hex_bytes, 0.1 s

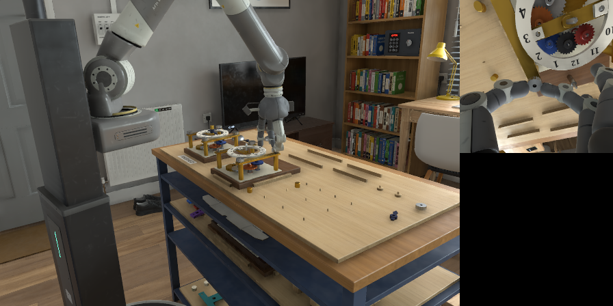R 135 349 1153, 2 100 0, -14 1 99, 16, tips 0 -23 159, 30 95 176, 0 16 160, -30 94 176. Base. Camera 461, -1 30 95, 100 5 0

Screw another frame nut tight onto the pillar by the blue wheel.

7FF7EE7FE7F481991CFE18008417DE8008198018007A77C480081B7F2800800800
